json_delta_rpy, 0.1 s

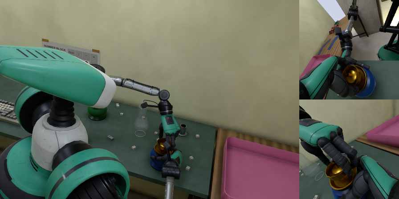R 524 72 64, 3 86 -51, 100 -3 1, 96, tips 17 -21 118, 22 100 126, 4 102 126, -12 102 123, -28 99 105. L 518 76 124, 2 0 -100, 21 98 1, 63, tips 18 -7 124, 24 -86 126, 5 -84 125, -10 -43 56, -22 -42 51. Base. Camera -111 -606 868, 52 70 -49, 83 -55 11

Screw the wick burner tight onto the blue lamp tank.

{"right": {"index": {"index_x": 0.2, "index_y": 1.2, "index_z": -0.4}, "middle": {"middle_x": -0.1, "middle_y": 1.2, "middle_z": -0.1}, "ring": {"ring_x": -0.1, "ring_y": 1.1, "ring_z": 0.0}, "little": {"little_x": 0.0, "little_y": 1.0, "little_z": -1.1}}, "left": {"grip": 0.68, "thumb": {"thumb_x": -0.1, "thumb_y": 1.8, "thumb_z": 0.0}}}
